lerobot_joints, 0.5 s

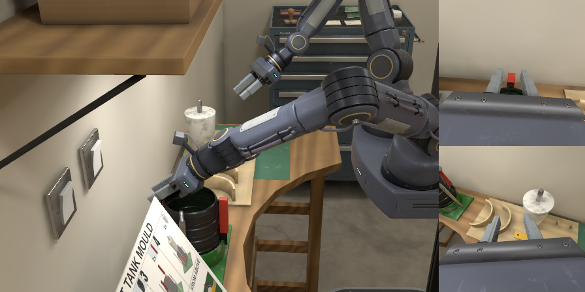R joints 36 18 34 129 -9 -13 150, 502 -189 1053, 76 30 -57, 37 -93 0, 45. L joints 32 51 34 90 47 -20 90, 698 268 977, 81 -6 -58, -7 -100 0, 34. Torso joints 572. Base. Camera 464 1363 1662, 6 -89 -45, -100 -5 -3
{"right_j1.pos": 36.4, "right_j2.pos": 17.7, "right_j3.pos": 33.5, "right_j4.pos": 129.0, "right_j5.pos": -8.7, "right_j6.pos": -13.1, "right_j7.pos": 149.7, "right_grip.pos": 41, "left_j1.pos": 31.9, "left_j2.pos": 50.8, "left_j3.pos": 33.5, "left_j4.pos": 89.8, "left_j5.pos": 46.5, "left_j6.pos": -20.2, "left_j7.pos": 90.2, "left_grip.pos": 31, "t1.pos": 572.2, "forward.pos": 0.0, "left.pos": 0.0, "turn_left.pos": 0.0}

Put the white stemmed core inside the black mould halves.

{"right_j1.pos": 35.6, "right_j2.pos": 17.7, "right_j3.pos": 32.9, "right_j4.pos": 128.9, "right_j5.pos": -8.0, "right_j6.pos": -13.2, "right_j7.pos": 149.4, "right_grip.pos": 41, "left_j1.pos": 37.7, "left_j2.pos": 33.3, "left_j3.pos": 35.3, "left_j4.pos": 104.1, "left_j5.pos": 51.5, "left_j6.pos": -16.1, "left_j7.pos": 91.5, "left_grip.pos": 31, "t1.pos": 572.2, "forward.pos": 0.0, "left.pos": 0.0, "turn_left.pos": 0.0}
